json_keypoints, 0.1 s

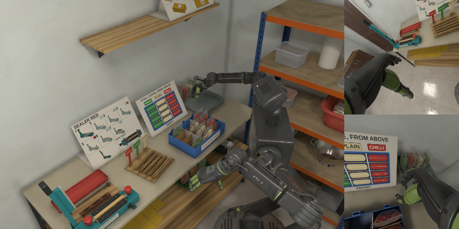R 445 -546 182, 31 24 -92, 43 -90 -9, 34, tips 15 22 124, 24 71 125, 6 71 125, -10 40 66, -21 39 59. L 307 359 345, 0 0 -100, -100 0 0, 96, tips 15 12 123, 21 -106 124, 4 -106 125, -13 -107 122, -28 -104 102. Base. Camera 289 1212 1361, 14 -79 -60, -99 -15 -4
{"right": {"points": [406.9, -574.9, 291.7, 433.0, -521.4, 184.0, 456.3, -569.9, 179.1], "thumb": [14.6, 22.1, 123.9], "index": [23.9, 70.9, 124.9], "middle": [6.5, 71.4, 125.0], "ring": [-9.8, 40.0, 66.1], "little": [-21.2, 39.4, 59.1]}, "left": {"points": [307.0, 358.7, 464.9, 249.0, 358.6, 344.9, 365.0, 358.6, 344.9], "thumb": [15.0, 12.0, 123.1], "index": [21.1, -105.7, 124.2], "middle": [4.0, -106.2, 125.3], "ring": [-12.6, -106.9, 121.5], "little": [-28.2, -104.4, 102.2]}, "base": [0.0, 0.0, 0.000]}

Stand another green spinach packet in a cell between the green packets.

{"right": {"points": [415.1, -581.4, 293.2, 449.0, -533.9, 184.9, 464.6, -585.8, 180.6], "thumb": [14.7, 21.4, 124.0], "index": [23.7, 71.6, 125.0], "middle": [6.5, 71.7, 124.9], "ring": [-9.8, 40.4, 65.5], "little": [-21.4, 39.8, 58.9]}, "left": {"points": [307.0, 358.6, 464.9, 249.0, 358.6, 345.0, 365.0, 358.5, 344.9]}, "base": [0.0, 0.0, 0.001]}
